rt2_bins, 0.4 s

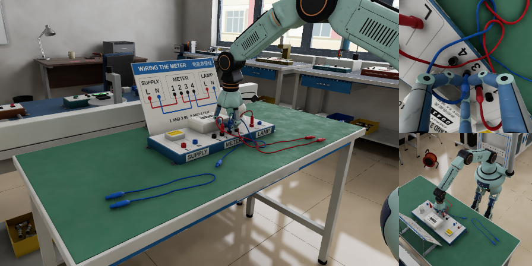R 615 -124 61, 4 -11 -99, -14 98 -11, 8, tips 0 -12 131, 11 7 132, -9 5 131. Base. Camera 27 742 423, 61 -71 -35, -76 -65 2

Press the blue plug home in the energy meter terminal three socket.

0 128 128 119 127 127 128 247 128 132 125 123 126 122 133 125 122 128 128 128
